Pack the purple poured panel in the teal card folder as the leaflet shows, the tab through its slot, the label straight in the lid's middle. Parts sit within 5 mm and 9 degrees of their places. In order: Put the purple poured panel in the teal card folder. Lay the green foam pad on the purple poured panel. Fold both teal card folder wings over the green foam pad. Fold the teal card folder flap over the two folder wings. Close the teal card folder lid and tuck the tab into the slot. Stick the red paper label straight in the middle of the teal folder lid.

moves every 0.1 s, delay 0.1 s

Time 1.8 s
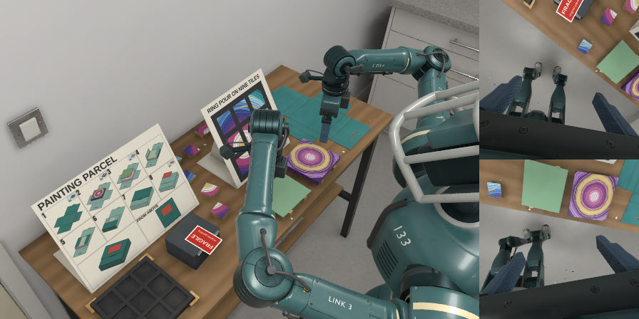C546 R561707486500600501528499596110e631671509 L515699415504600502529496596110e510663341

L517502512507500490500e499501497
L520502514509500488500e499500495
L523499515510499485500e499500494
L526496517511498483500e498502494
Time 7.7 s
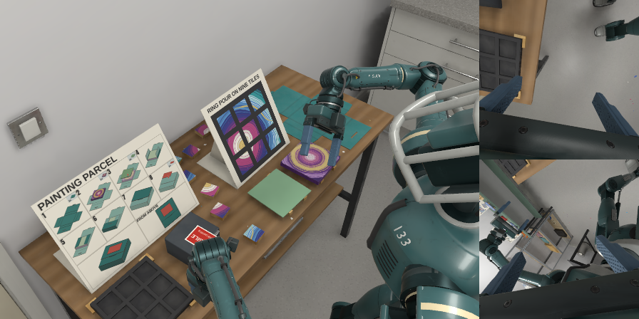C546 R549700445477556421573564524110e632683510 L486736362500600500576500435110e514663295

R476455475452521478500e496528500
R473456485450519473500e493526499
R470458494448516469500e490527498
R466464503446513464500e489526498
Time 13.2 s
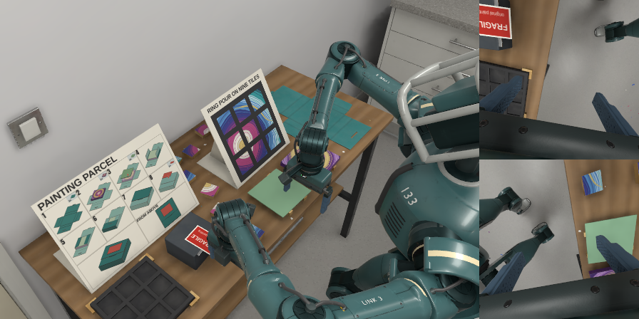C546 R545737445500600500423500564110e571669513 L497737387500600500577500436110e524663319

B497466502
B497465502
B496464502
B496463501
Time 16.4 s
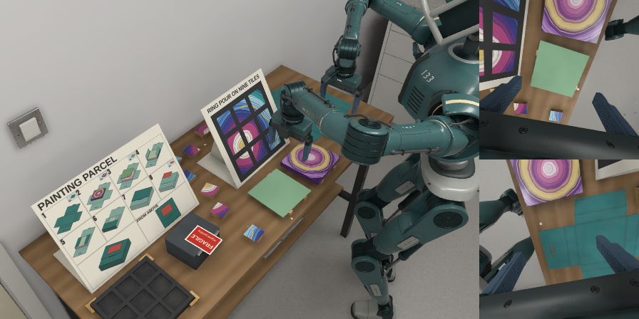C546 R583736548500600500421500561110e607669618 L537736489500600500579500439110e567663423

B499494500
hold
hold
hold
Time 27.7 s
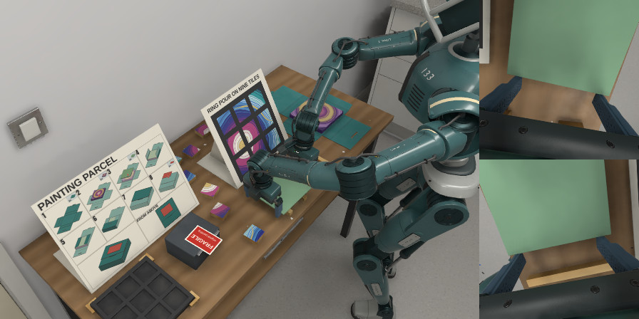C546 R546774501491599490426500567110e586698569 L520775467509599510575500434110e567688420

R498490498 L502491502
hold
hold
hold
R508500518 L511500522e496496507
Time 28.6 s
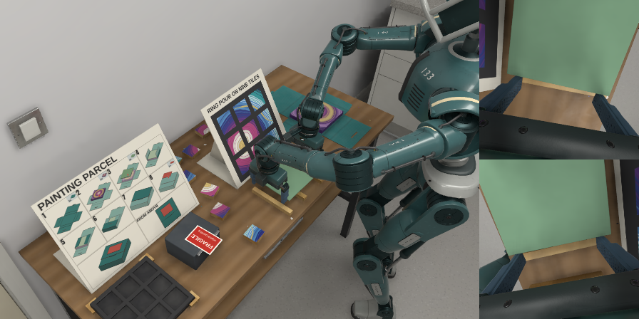C546 R552771515491599490425500567110e587693584 L526772481509599510575500434110e565685424

R526499545 L528500548e490499524
R527500545 L529500549e490500528
R527500545500500500500 L529500549e491500530
R526500545500499500500 L529500548e492501532
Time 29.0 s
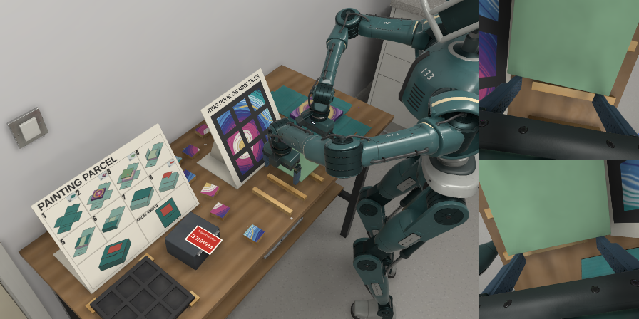C546 R563771535491599490425500567110e595690605 L537773500509599510575500434110e561685435

R525500545 L528500549502499499500e493501534
R524500546 L527500549e494501537
R523500546 L526500549e496501541
R522500546 L524500550501500498500
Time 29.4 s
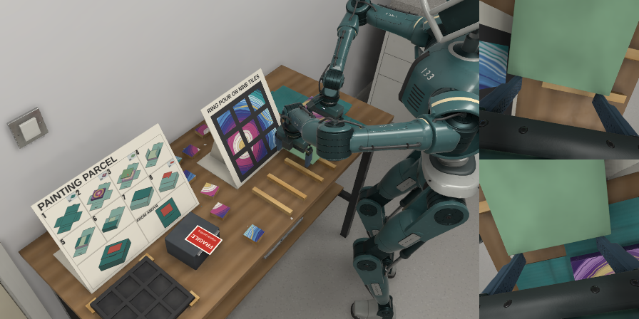C546 R574772555491599490425500566110e608687623 L547773520508599510576500435110e558685450

R519500546499499500500 L522500550
R517500547 L519499550
R515500547 L518500550e507507544
R512500547e543495520 L515500550e510507544
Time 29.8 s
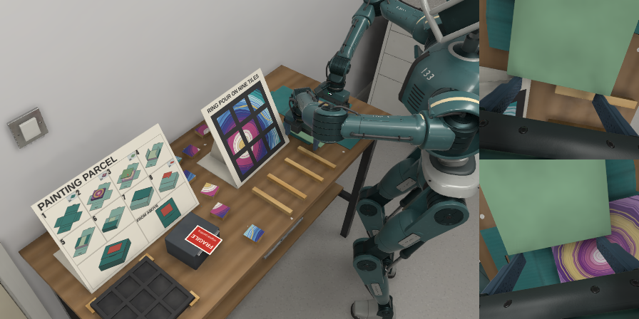C546 R583772576491599489424500565110e627686637 L556773541509599510576500435110e558688468

R510500547 L513500550e514508545
R507500546 L510500549501499499500
R505500543 L508500545
R503500526 L505500528
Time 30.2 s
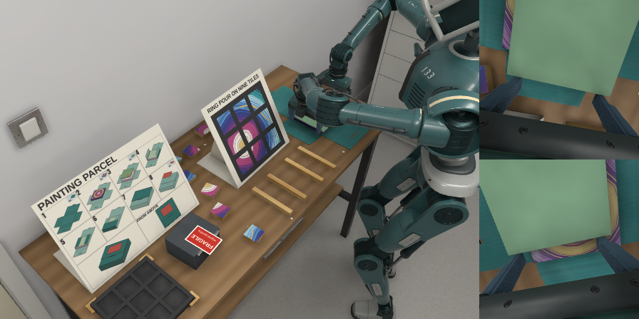C546 R588772597492599490424500565110e645684644 L560773562509599510576500435110e564691487

R500500508500500501500 L503500511
hold
R499499499
hold
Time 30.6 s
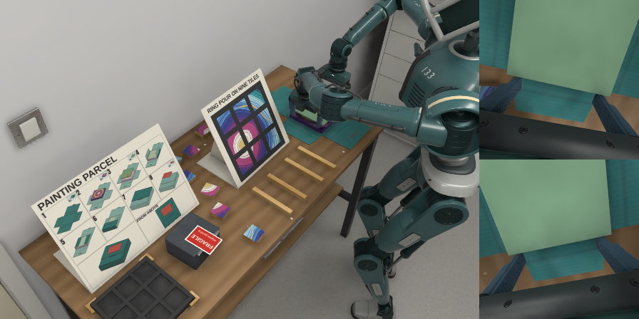C546 R588772604491599490424500565110e650684645 L561773569509599511577500436110e567694494

R499502499 L501502502
R499509499 L500509502
R499512499 L500513502500501500500
R499510499 L501510502
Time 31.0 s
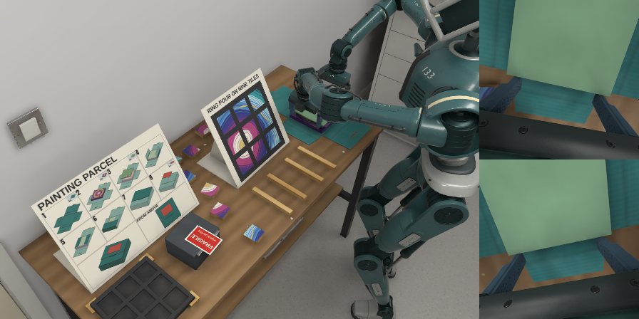C546 R588774604491599490424500565110e649685645 L561775569509599511576500435110e567695494

R499505499 L501505502
hold
L501501501
hold
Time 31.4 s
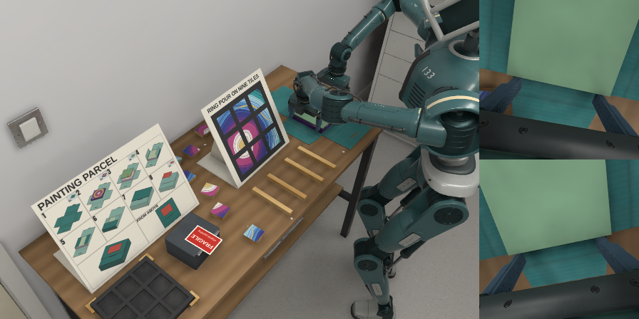C546 R588777604491599490424500565110e648685645 L561778569509599510576500435110e568697495

R499501499499500500500
hold
hold
R501500500 L500499499
R503499502 L498499497
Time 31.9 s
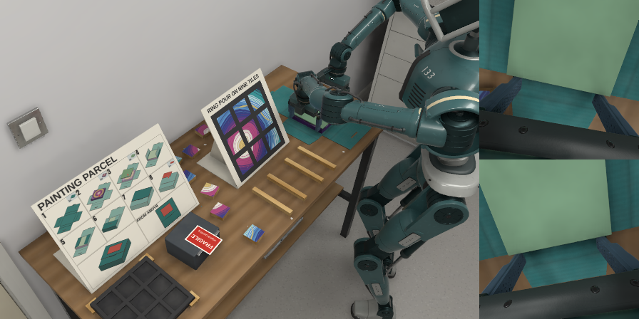C546 R588777604491599490424500565110e648685645 L561778569509599511576500435110e568697495

R504498504e508502501 L496498495500499500500
R506498506501500499480e509504501 L495498492499499500460
R512499513506500495500 L490499484495500505460
R518500521511499491500 L485501476489500509460
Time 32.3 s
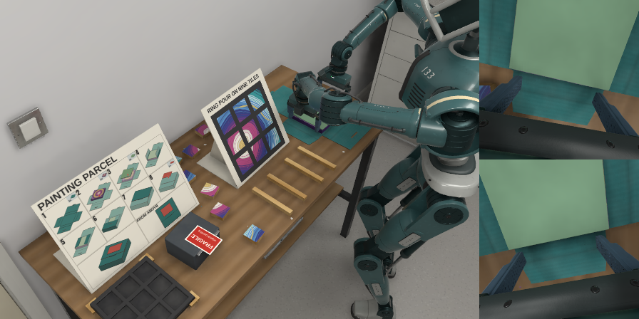C546 R590776606492599490424500565105e651686645 L559777567509599510577500436106e567696493

R521500525513500489500 L483501472487500511467
R521501525513500489500 L484502472487500511500e500487504
R519507521511500490500 L485508475488500510500
R515513517509500492500 L488513481491500507500
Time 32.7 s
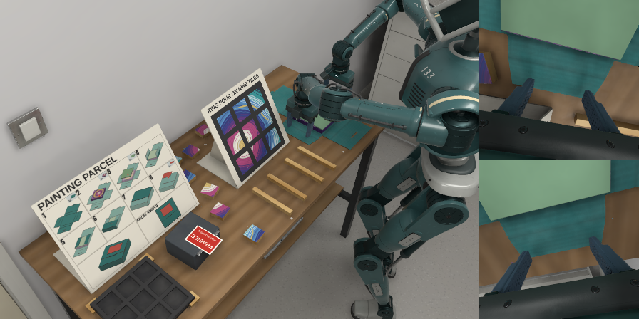C546 R599776616506600508424500565090e652686645 L552778556494600493576500436070e566691493

R509514510 L493514489495500504500
R503511504e499508499 L497511496
L499506500
R500503500
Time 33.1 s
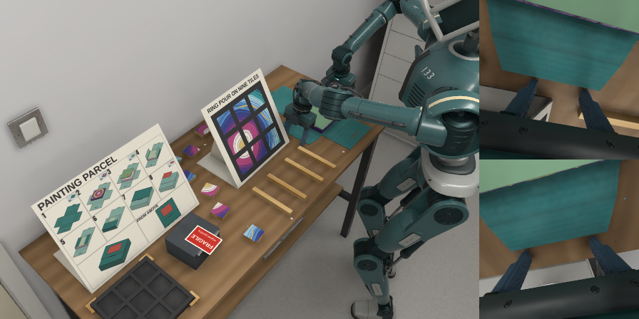C546 R603781620513598516424500565089e650688645 L549782550487598484576500436065e567693494

R500503500500500499500
hold
L500504500
R498502499500502500500 L502502501501496501500
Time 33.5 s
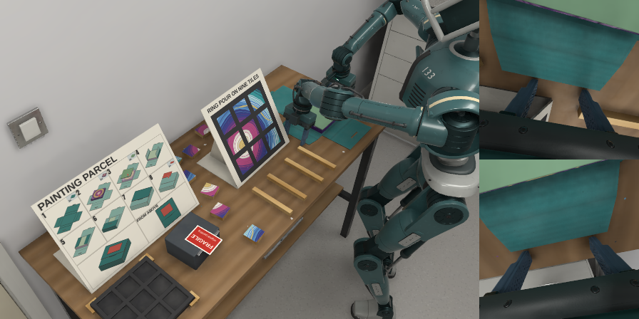C546 R603781620513598516424499565090e650688645 L549782550487598484576499435065e567693495

R497501497500504501500 L503500502502493502500
R496501496500504501500 L504500503502494501500
R496501497500503501500 L504501502501496500500
L502501501501498500500
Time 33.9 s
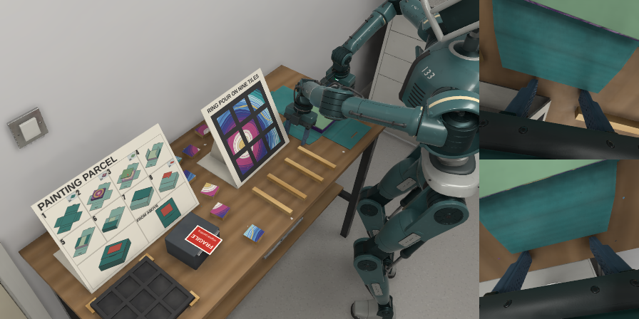C546 R602781620514598516426499567090e649689645 L550782550487598484581501441064e567692494

hold
R497500498498501500500 L501500502499499497500
R497499498496501498500 L501499502496499494500
R498498498495501496500 L502498502495500493500
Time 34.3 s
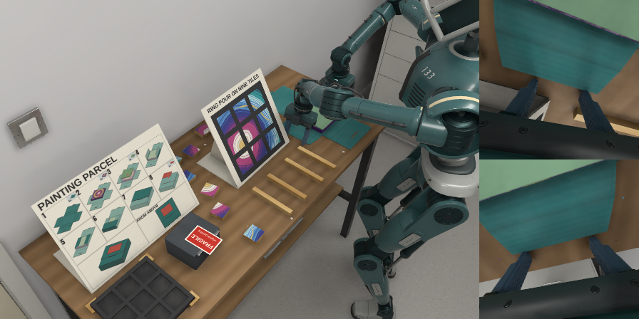C546 R602781620515598516427500568090e649689645 L550782550488598483582500442064e568693495

R498498498494501496500 L502497502495500492500
R498498498494501496500 L501497502495499491500
R498498498494501496500 L502498502496499492500
R497499497496499497500 L502499502498502495500
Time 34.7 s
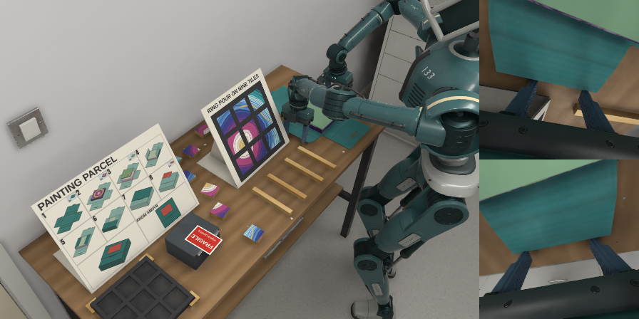C546 R602780620521597509428509569090e648688644 L550781551499597475581486443064e571697499

R497500497498497499500 L502500502499505498500
R497500497499496501500 L502500502500505500500
R499500499499496502500 L501500501502504501500
R500500500499497507500 L499500501509504502500
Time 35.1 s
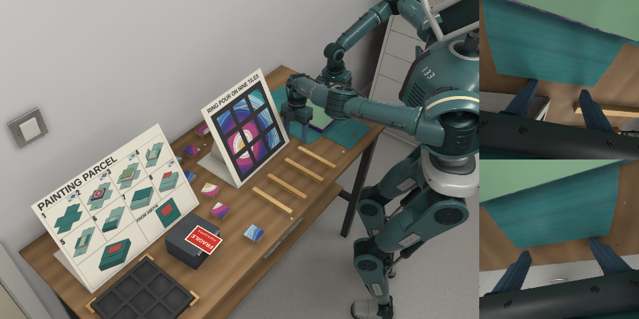C546 R601780619523597507426513566090e646688644 L550780551501596473578482440064e572698501

R500500500498497512500 L499499501515503502500
R499500498497499512500 L501497501514501501500
R498499497495500510500 L502498502511499498500
R498499498494501509500 L502498504510499497500
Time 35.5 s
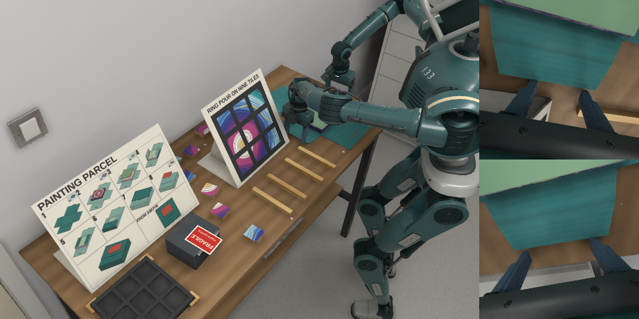C546 R602780619510599506423504564090e655688645 L550780551497599489576495435064e566694491

R498499497495501508500 L503499504510499497500
L501499501506499498500
R500500500499500501500
hold
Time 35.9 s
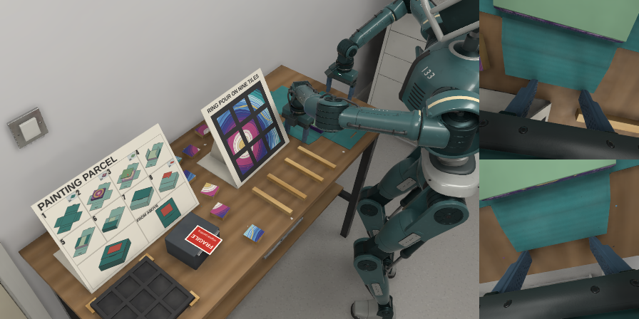C546 R601779618499600499424500565090e661688646 L551780552501600502577500436064e563694484

hold
hold
hold
L500501499
R501501499
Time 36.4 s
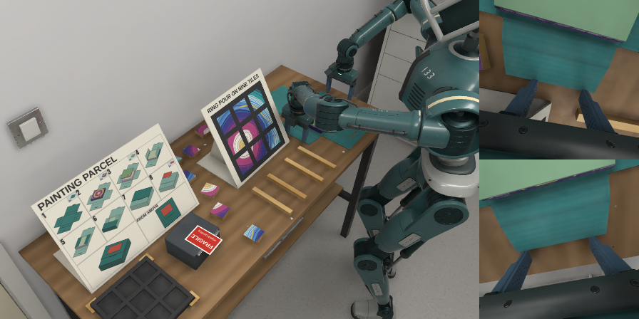C546 R601779619499600499424500565090e661688646 L551780552502600502577500436064e563694484

hold
R500500500
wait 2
R501500502505500496500 L498501498495500504500
R503500504510500492500 L496502496490500508500
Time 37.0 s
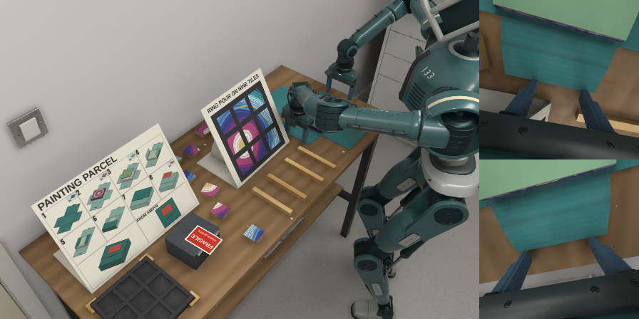C546 R601779619499600499424500565090e661688646 L551780552502600502577500436064e563694484

R503500505511500491500 L495502496489500510500
R503500505511499491500 L495502495490500509500e508494518
R502502502507499494500 L498504497493500505500
R501505500 L499506499497500502500
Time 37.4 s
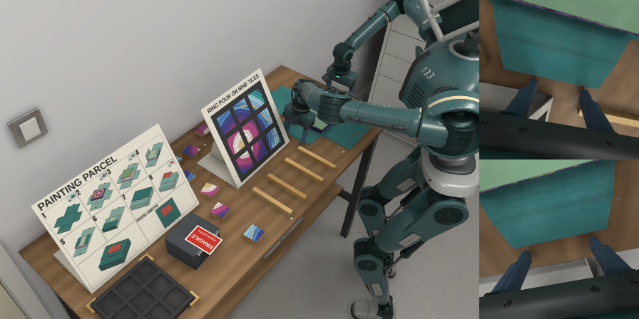C546 R602779620512598514423500564090e653688645 L549781550489598487577500436064e566692491

R501507500 L500507500
R500506500 L500506500
R499504500
hold
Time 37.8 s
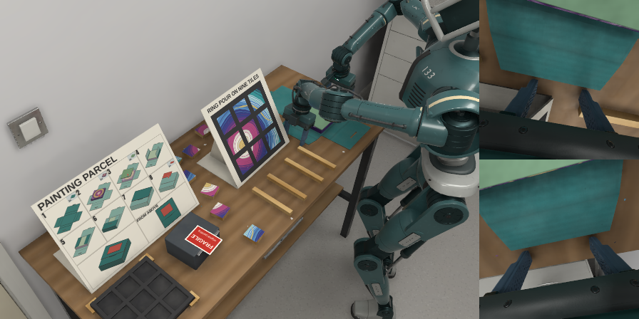C546 R603781620513598516423500564090e650689645 L548782549487598484577500436064e567694493

hold
R496502497500502500500 L504503503501497501500
R494501495500504501500 L507501505502493502500
R493501494499504502500 L508501506502494501500
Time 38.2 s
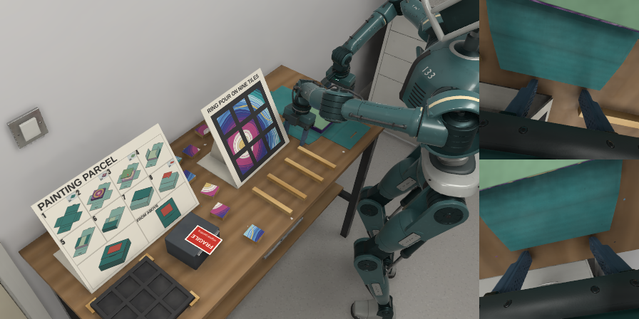C546 R602781621514598517424499565090e650689645 L548782549487598483578500438064e567694493

R497501497500504501500 L506502505502496500500
hold
R497501497499501501500 L505502504501499499500
R497500497497501500500 L504501504500499497500
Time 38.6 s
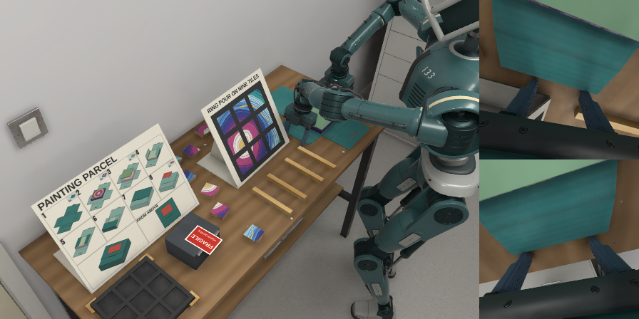C546 R601781620514597517427499568090e648690644 L549782550486598483582502442064e567693494

R497499497496502498500 L504500504498499494500
R497498497495502497500 L505499504497499492500
R497498497494502496500 L505498504496499491500
R497498497493502496500 L504498504495499491500
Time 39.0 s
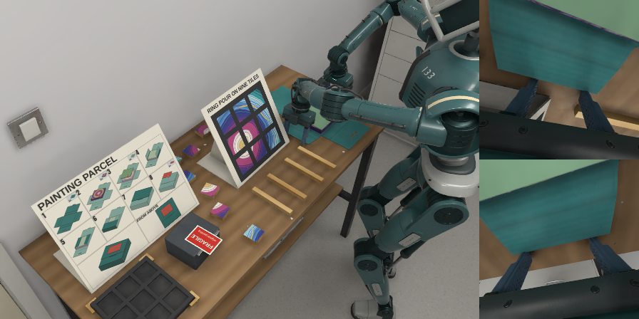C546 R601781620518597514427504568090e647689644 L549782550492597479582494443064e569695496

R497498497494501496500 L504498504496499491500
R497499497496499498500 L505500504498501494500
R497500497497497499500e495498499 L505501505500504497500
R497501497498497501500 L504501504501505499500
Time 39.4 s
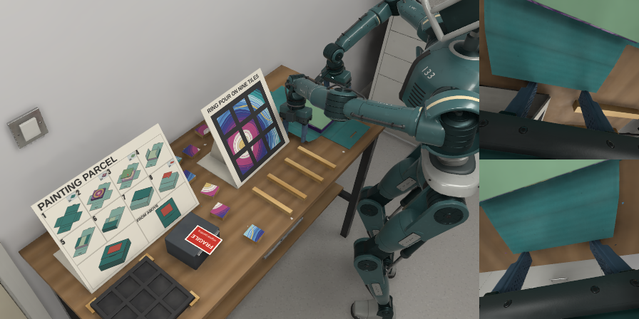C546 R601780619524597508427513568090e646689644 L549780550502596472581483444064e572698501

R498501498499497503500 L503501503503504500500
R498501498498497507500 L502501503509504501500
R499500498497497512500 L502500503515504501500e481485471
R498499497496498513500 L503498503515502500500
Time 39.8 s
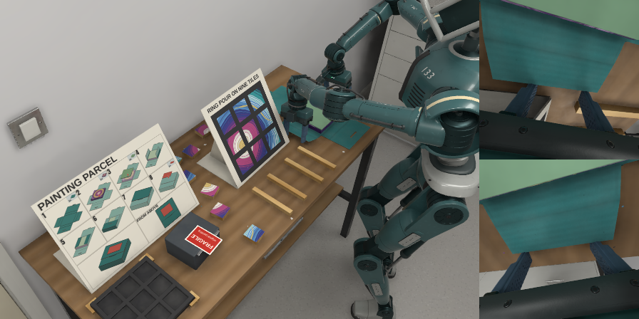C546 R601780620520598508424510565090e648689644 L550781551498597477577487438064e570697497

R498499497495500511500 L504497504513500498500
R498499497494500509500 L503498504511499497500
R497498497494500508500 L502497503510499497500
R498498497497500506500 L502498503507499498500
